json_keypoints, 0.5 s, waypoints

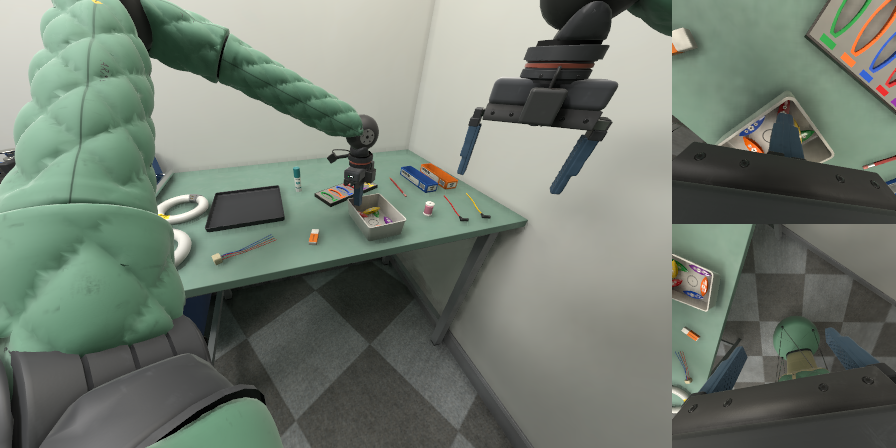R 543 19 283, 0 0 -100, 0 -100 0, 110. L 694 348 57, 1 0 -100, 100 6 1, 0. Camera 134 52 423, 67 46 -58, 56 -83 0
{"right": {"points": [543.0, 19.4, 402.7, 542.7, 84.1, 282.6, 542.7, -45.9, 282.9]}, "left": {"points": [693.3, 348.0, 177.3, 703.9, 348.8, 57.4, 684.0, 347.5, 57.3]}}

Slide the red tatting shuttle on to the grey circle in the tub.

{"right": {"points": [542.8, 19.3, 402.7, 542.7, 84.1, 282.6, 542.6, -45.9, 282.8]}, "left": {"points": [693.5, 347.1, 147.3, 703.9, 347.7, 27.3, 683.8, 346.3, 27.2]}}
